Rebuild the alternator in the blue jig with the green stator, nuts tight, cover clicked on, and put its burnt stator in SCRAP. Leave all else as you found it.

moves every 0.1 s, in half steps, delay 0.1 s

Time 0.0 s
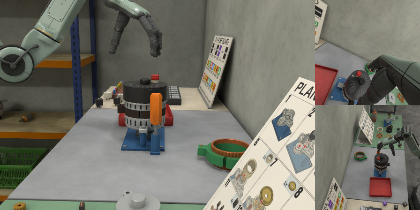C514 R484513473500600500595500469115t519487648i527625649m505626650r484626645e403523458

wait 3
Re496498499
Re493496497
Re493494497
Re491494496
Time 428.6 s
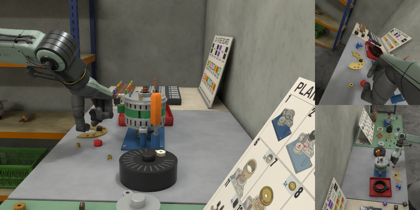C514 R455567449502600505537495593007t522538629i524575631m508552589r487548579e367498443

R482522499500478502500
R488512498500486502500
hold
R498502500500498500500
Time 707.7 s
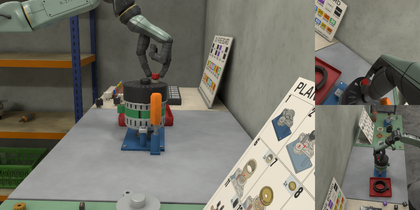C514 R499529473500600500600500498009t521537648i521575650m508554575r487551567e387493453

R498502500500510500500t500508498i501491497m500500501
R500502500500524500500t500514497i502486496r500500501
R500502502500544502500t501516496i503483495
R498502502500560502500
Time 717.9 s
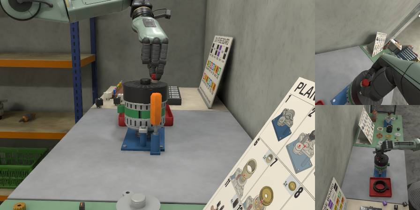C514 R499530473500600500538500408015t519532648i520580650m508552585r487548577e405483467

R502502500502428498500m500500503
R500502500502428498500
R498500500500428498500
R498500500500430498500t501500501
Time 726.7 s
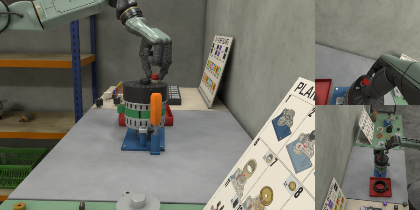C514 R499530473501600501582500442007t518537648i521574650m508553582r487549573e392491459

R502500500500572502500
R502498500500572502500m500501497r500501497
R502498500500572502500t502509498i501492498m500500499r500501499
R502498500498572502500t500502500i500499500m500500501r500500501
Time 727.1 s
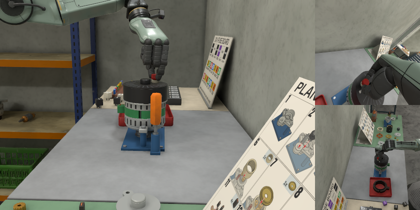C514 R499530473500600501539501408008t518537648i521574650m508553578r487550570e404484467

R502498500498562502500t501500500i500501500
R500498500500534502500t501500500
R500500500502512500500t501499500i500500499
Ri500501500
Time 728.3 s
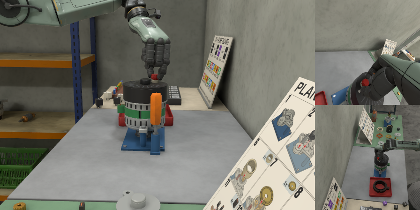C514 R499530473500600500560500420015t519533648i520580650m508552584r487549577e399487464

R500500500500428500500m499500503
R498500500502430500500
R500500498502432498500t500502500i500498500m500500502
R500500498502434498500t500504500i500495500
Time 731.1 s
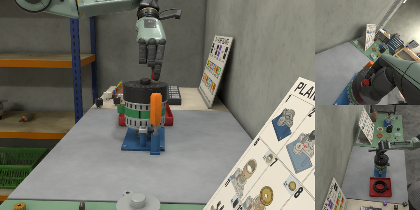C514 R499530473500600501511501401013t518534648i521578650m509553580r487550571e412478470

R498500500500428500500t501499501m499500506r500499505
R500500498500428498500t501499501m499500503r500500504
R500500498500428498500m500500503
R500500500500426498500
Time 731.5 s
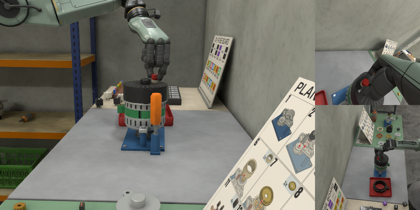C514 R499530473499600500561501421015t519533649i520580650m508552587r487548578e399487464

R500500500500428498500m500501502
R498500500500430498500
R500500500502432498500t500504500i500497500
R502502500502434500500t500506500i500495500
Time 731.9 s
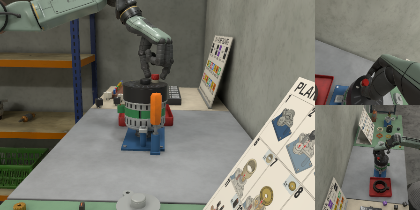C514 R499530473500600499593500465015t519532649i520580650m508552589r487549579e389492456

R502502500500440500500
R500500500502462498500t500502499i500498499
R500500498502490498500t501507498i501494498m500500498r500500499
R500500500502524500500t501513496i502488496m500499496r500500496
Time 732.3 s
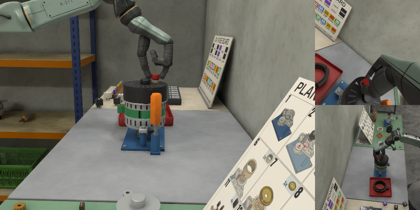C514 R499530473500600500600500505010t520536649i521577650m508553590r487549579e387493452

R500500500500550500500t500515496i502486496m500500496
R500500502500562500500m500500496r500500496
R500500500500566500500t502514496m500500496r500500497
R500500500500568502500m500500496r500500497
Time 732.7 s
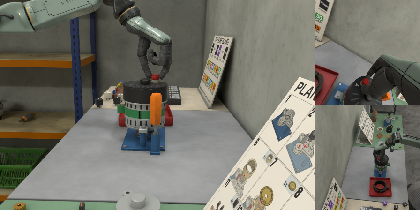C514 R499530473500600501597500475007t518538648i521575649m508553585r487549575e387493455

R500500500500570502500m500500496r500501497
R502500500498572500500
R502500500498572500500m500500496r500501497
R500500500500572502500
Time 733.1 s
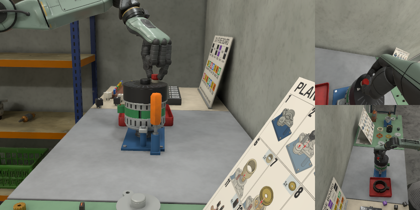C514 R499530473500600500571500429007t519537648i521575649m508553580r487550571e395489462

R500500500500572502500m500501497r500501497
R502500498500572502500t502507498i501494498m500501500r500500499
R502500498500572502500t500499500i500499500m500500502r500500502
R500498500500556500500i500501500
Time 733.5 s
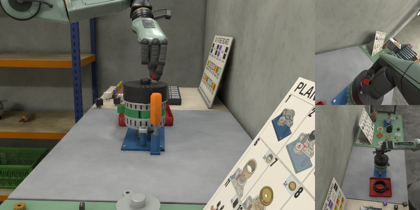C514 R499530473500600500523500403008t518537648i521575649m508554577r487551568e408480469

R500498500500528500500i500501500
R500500498502510502500t501500500i500501500
Rt501499500i500501500
R500500500500484500500t501498500i499502500
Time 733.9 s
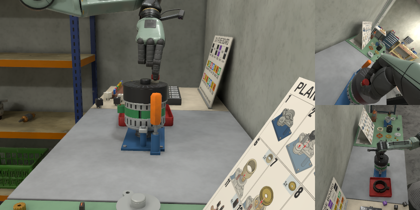C514 R499530473500600500496500400011t517535649i521576650m508553579r487550571e416474472

R502500500500454500500
R500500500500434500500i499500500
R498500500500428498500t501499500i500501500m500500502r500499504
R498500500500426498500r500499506
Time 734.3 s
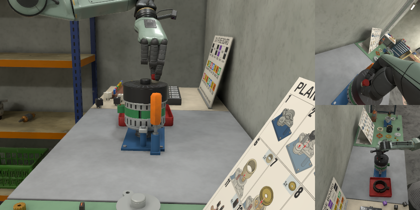C514 R499530473499600500525500403013t518533649i520578650m508553579r487550571e409480469

R498500500500428498500t501499500i500502500m500497506r500499506
R500502500500428500500m500497506r500499504
R500502500500428500500r500499503
R500500500500428498500m500500503
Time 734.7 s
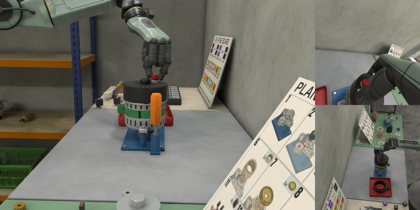C514 R499530473499600500572500431014t519532649i521580650m508550585r487549578e395489462

R500500500502430498500m500501502
R500500500502432498500t500503500i500498500m499503503r500500501
R500500500502434498500t500505500i500497500
R500500500502442498500i500497500m500501502
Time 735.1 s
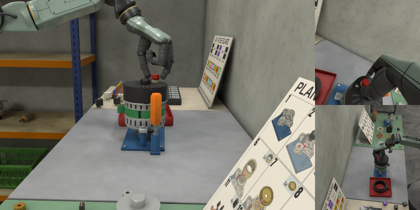C514 R499530473500600500598500478014t519533648i521580650m508551588r487548579e388493455

R500500500502464500500t500504500i500496500
R500500500502492500500t500499500
R500500500500526500500t500501500i499500500
R500500500500552500500t500507498i501495498m500500498r500500498
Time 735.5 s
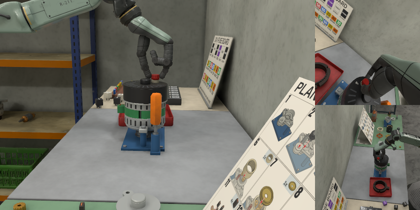C514 R499530473500600500600500505009t520536649i521577650m508552590r487548580e387493452

R500500502500564500500t501513497i502489497m500499496r500500496
R500500500500566500500t502515496i502486496
R502500500500568500500m500500496r500500496
R502500500500570500500t503515496m500500496r500500497
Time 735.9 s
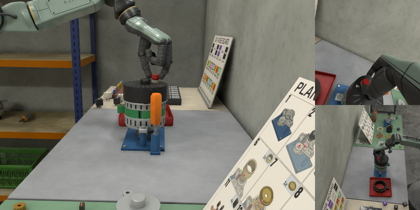C514 R499530473500600501592500462007t519538648i521575649m508551586r487548576e389492456

R500500500498572502500m500500496r500500497
R500500500498572502500m500500496r500500497
R502500500500572502500
R502500500500572502500t503514496i502488497m500500497r500501497
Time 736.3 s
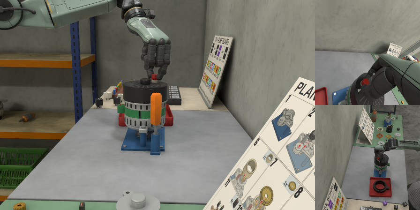C514 R499530473501600500559500419007t519537649i521575649m508552581r487548572e398487464

R502500498500574502500t502507498i501494498m500500499r500500499
R502500498500574502500t501500500i500500499m500500502r500500502
R500500498500554502500t501500500i500501500
Rt501500500
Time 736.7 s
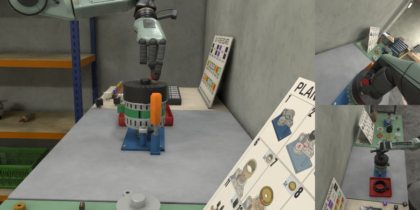C514 R499530473501600500508500400008t518536649i521575649m508552580r487549571e413477471

Rt501500500i500501500
R500500500502500500500t501499500i499501500
R500500500t501498500i499502500
R502500500500500500500i500501500
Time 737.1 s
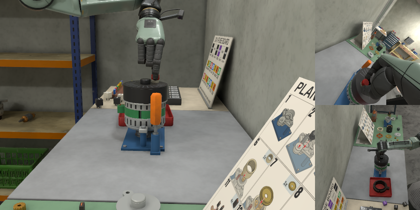C514 R499530473500600500498500400011t518535649i521577649m508552582r487549573e416475471

hold
R500500500500482500500t501498500i500501500m500500503r500500502
R498500500500454500500m500499504r500500505
R496502499500436500500t500499500i499502501m500499504r500500505
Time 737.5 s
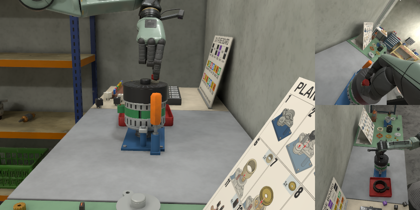C514 R500530473500600500503500400013t519533649i521578649m508552582r487549573e414476471

R498500500500430500500m500500503r500500504
R500500500500428498500m499500503
R500500500500428498500m499501502
R500500500500428500500m500501502r500500501
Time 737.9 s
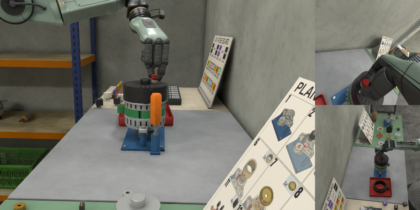C514 R499530473500600500552500414015t519532649i520580650m508551587r487549579e401486465

R500500500500426498500
R500500498500428498500
R498502500502430498500m500501501
R500502500502432500500t500504500i500495500
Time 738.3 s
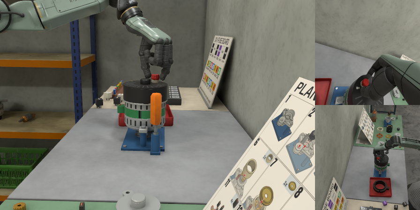C514 R499530473500600499589500455015t519532649i520580650m508552589r487549580e390492458

R500500500502436500500t500506500i501494500
R502500500502444498500i501494500
R500502500502466498500t500501499i500497499
R500500500500496500500t500505498i501493498m500500498r500500498
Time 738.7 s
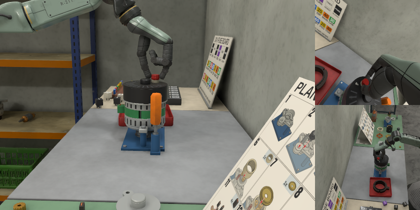C514 R499530473500600500600500501010t519536649i521576651m508553590r487549580e387493453

R500502500500530500500t501511497i502488496m500499496r500500496
R500500502500554500500t501514496i503485495
R498500502500564500500m500500496r500500496
R500500502500566500500t503514496i502486496m500500496r500500497
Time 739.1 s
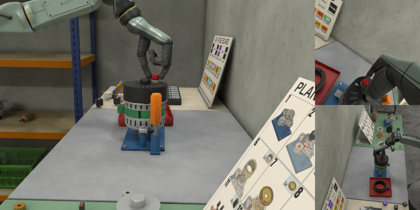C514 R499530473500600500599500485007t518537648i521574650m508552586r487549576e387493454

R500500502500568500500m500500496r500500497
R500500502500572502500m500500496r500501497
R502500502500574502500
R502500500498574502500t504513497m500500496r500501497
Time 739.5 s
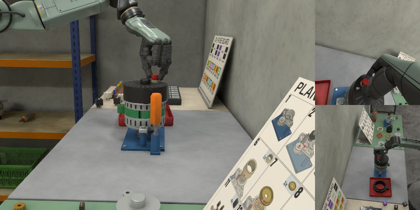C514 R499530473500600501578500438007t518537648i521575650m508552581r487549572e393490460

R502500500498574502500
R502500502500574500500t504513497i501487496r500501498
R502500502500572500500t502506499i501494499m500500501r499500500
R502500500500572502500t499500500i501500500m500500502r500500502
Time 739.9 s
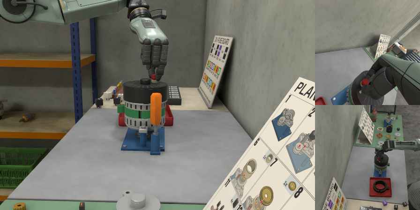C514 R499530473501600501534501406007t518537648i521574650m508552577r487550569e405483467

R502500500500552502500t500499500i500501500
R502500500500524502500
R500498500500508502500t502499500i500501500
Rt502498500i500502500
